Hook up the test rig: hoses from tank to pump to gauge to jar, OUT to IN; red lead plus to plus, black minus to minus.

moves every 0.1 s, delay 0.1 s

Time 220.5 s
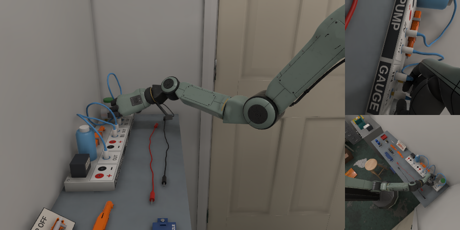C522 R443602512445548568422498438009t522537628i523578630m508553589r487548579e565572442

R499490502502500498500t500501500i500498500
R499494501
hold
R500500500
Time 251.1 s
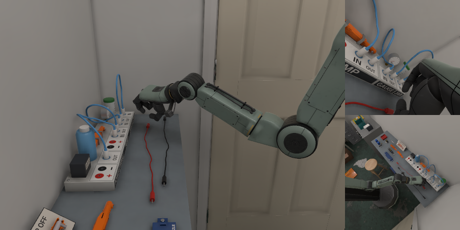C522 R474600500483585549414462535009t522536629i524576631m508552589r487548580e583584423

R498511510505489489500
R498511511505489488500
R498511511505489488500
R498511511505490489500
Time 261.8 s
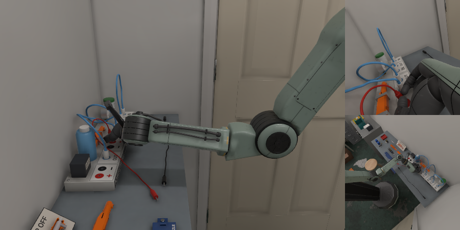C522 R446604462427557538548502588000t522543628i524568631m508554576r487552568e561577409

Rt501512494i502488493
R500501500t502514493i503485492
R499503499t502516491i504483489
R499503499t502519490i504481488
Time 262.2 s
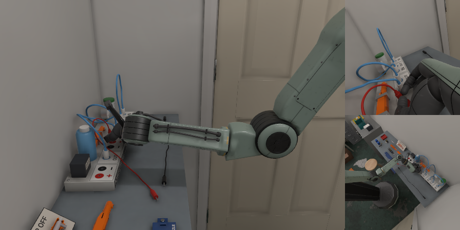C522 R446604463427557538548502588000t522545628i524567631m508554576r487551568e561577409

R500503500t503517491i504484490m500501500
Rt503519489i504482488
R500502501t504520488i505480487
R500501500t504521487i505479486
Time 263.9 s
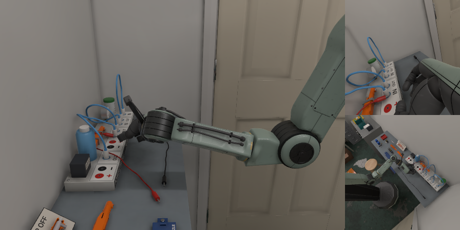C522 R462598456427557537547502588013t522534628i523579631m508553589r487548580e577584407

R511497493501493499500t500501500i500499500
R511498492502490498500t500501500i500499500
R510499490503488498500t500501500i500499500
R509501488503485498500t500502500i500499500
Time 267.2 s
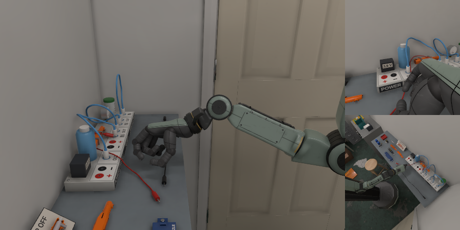C522 R479605419460577451414487550010t522536628i523577631m508553589r487549580e608589408

R503503489503485497500
R502503489503485497500
R502503489502486497500
R502502489502486497500
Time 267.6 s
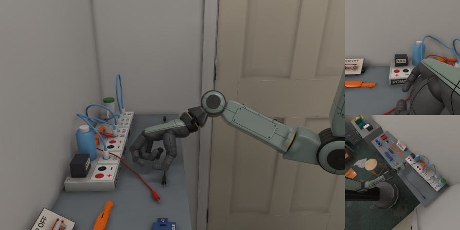C522 R481607414474581447405489529010t522536628i523577631m508553589r487549580e602589410

R503503488502486497500
R502502488502486498500
R502503488502485498500
R502503488502485497500
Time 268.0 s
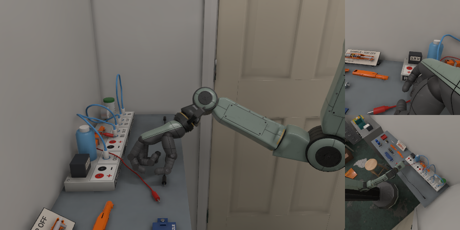C522 R483608409489583446401492507010t522536628i523577631m508553589r487549580e596588413

R503503488502486497500
R503502488502486497500
R502502488502486497500
R502503488502486498500
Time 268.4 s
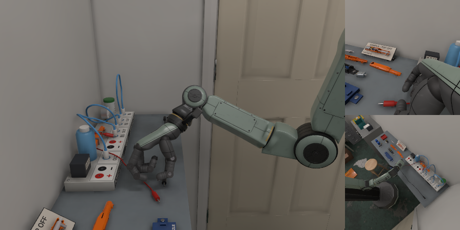C522 R485609403505585448401496485010t522536628i523577631m508553589r487549580e589586415

R502503488503486498500
R502502489502488498500
R501501492501491498500
R501501495501495499500
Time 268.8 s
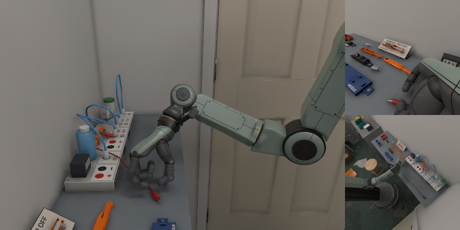C522 R486611398517586453406500466010t522536628i523577631m508553589r487549580e582585416

hold
hold
hold
R500508501499499499500
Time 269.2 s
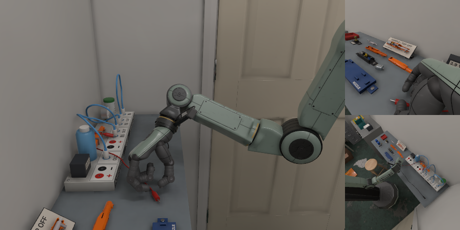C522 R486611398519587454407501463010t522536628i523577631m508553589r487549580e582585416

R500515501
R500515500
R500512500
R500508500
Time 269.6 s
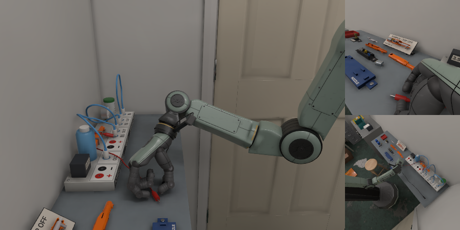C522 R486617398520586453407501462010t522536628i523577631m508553589r487549580e582585416

R500506500
R500505500i500499500
Rt500503499i500497499m500500499r500500498
Rt500508498i501492497m500500496r500500496
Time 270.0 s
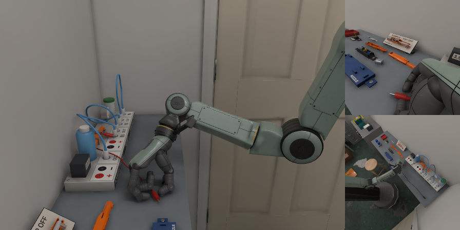C522 R486618398520586453407501462009t523536628i524576630m508553589r487549580e582585416

Rt501513495i502487494
Rt501515494i503486494m500500496r500500496
Rt501512495m500500496
Rt501512495i502489495m500500496r500500497
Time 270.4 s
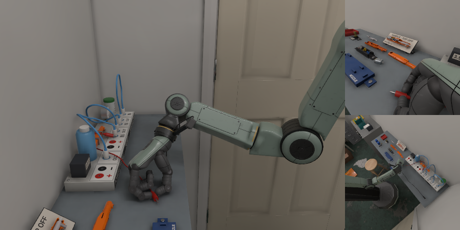C522 R486618398519587454407501462000t523544626i526570628m508553584r486549575e582585416

Rt501512495i502487495m500500496r500500497
Rt501513495i502486494m500500496r500501497
Rt501513494r500501497
Ri501485492m500500497r500501497
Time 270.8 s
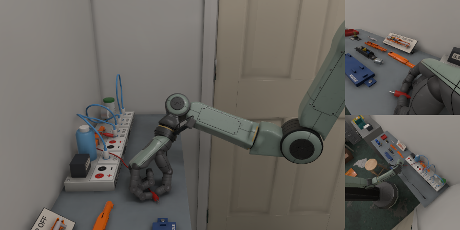C522 R486618398519586454407501462000t524544627i527570629m508553579r486550571e582585416

hold
R502502499t501512494i499487493m500501498r500501497
R501499499t501513494i494487493
R501496500i494488493r500501498
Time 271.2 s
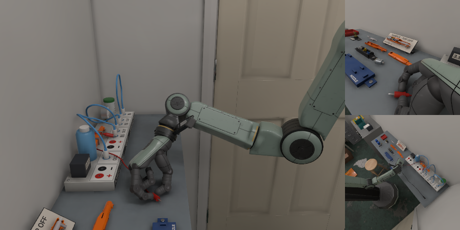C522 R486617398520586454407501462000t522544627i529569630m508554576r486551568e582585416

R501493500t502512494
R500490500t502508497i500491496m500500499
R500487500t501504499i500495498r500501500
R499483503500501501500
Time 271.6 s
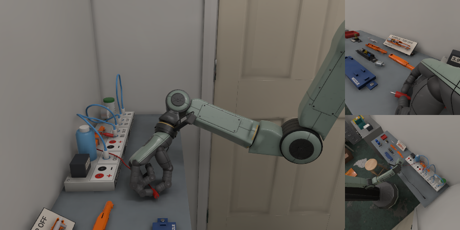C522 R486613398520586454407501462000t521544628i524569630m508554575r486552567e582585416

R497477509500503503500
R495471515500506505500
R495468519500507506500
R494467522500508506500t501505497i501495497
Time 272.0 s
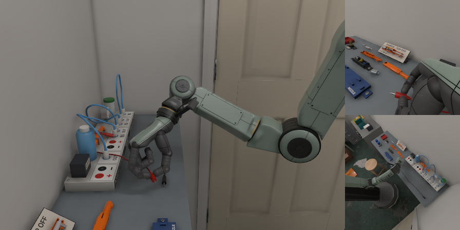C522 R484601404510587453405495470000t521544628i524569631m508554575r486552567e582585417

R493466524500508507500t501506497i501493497m500500501
R492465525500508507500i501495497
R492465525499507508500i501494496
R492464526499506508500t501505498i501495497
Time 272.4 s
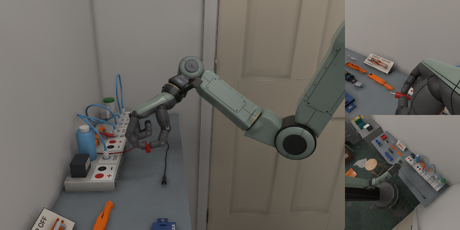C522 R480586415494587452403483482000t521544628i524569630m508554576r486552567e580584421

R492463528499506508500t501506497i501493497
R491461529499506508500t501504498i501495498m500500499
R491461530498506509500
R491461530498506509500
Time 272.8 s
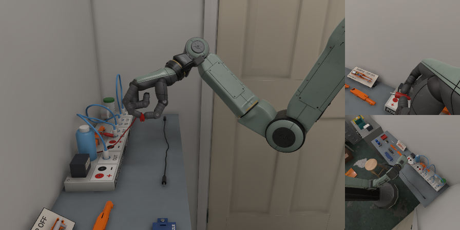C522 R476568428478585452405471491000t521543628i524569631m508554575r486552567e576581427

R491461528499505509500t502505498i501495497
R489461526499505508500
R487462525499505508500t501505498
R486463523499504508500
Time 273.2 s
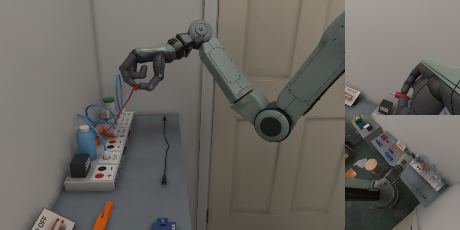C522 R470551440464580452409459499000t522543628i525569630m508554575r486552567e570577435

R485464521499503507500i501496498
R483464519499503507500
R481464518499502507500
R481466516500502506500i500495498m500500501
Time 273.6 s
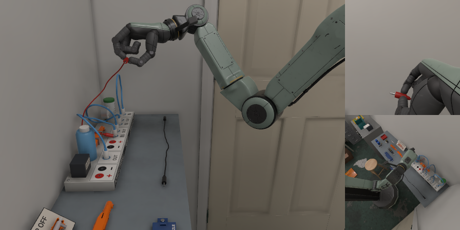C522 R462534449454575453414449503000t522544628i525569630m508554575r486552567e562570443

R482468514500502505500
R485469511500501504500t501507497i501494497
R487470508500501504500t501505498i501496497
R489472506
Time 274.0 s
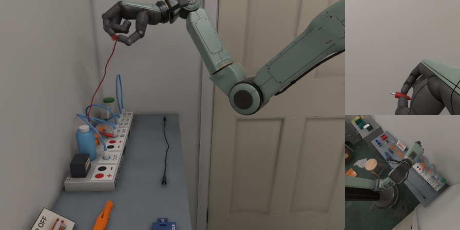C522 R455520454449572453417444504000t521544628i524569631m508554576r486552567e554562449

R491474504
R493478503i501495498
R495483502
R497489501
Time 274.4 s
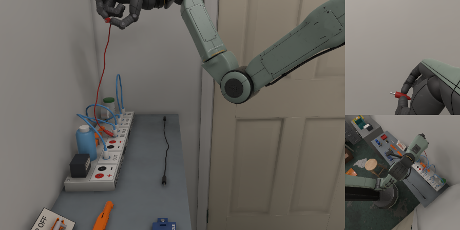C522 R452510455448572454418443505000t521544628i525569630m508554576r486552567e549555453

R498495500
hold
R500500500500500501500
hold
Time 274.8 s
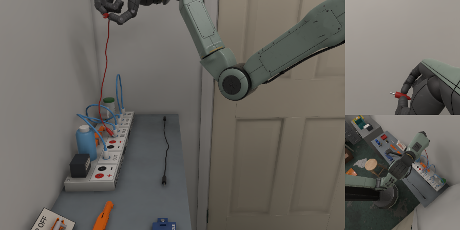C522 R451509455448571454418443505000t521544628i525569631m508554576r486552567e548554453

hold
hold
hold
R500494499
R501487499
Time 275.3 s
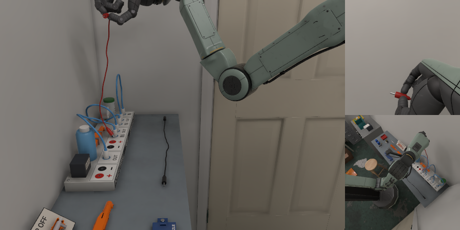C522 R451508455447571454418443505000t521544628i525569631m508554576r486552567e548554453

R501481499
R501477500
R502477501
R504480503
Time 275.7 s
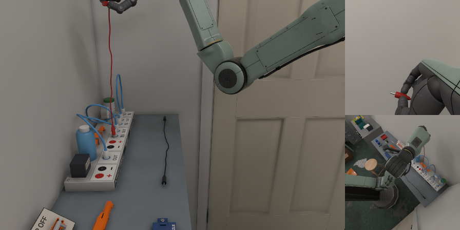C522 R452499455447571454418443505000t521544628i525569631m508554576r486552567e544549456

R508488509
R512495514
R515500518
R517502520
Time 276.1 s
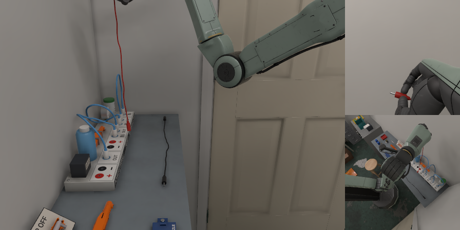C522 R457496461447571454418443505000t521544628i525569631m508554576r486552567e546547461

R517503520
R516503519
R516503519
R517503520
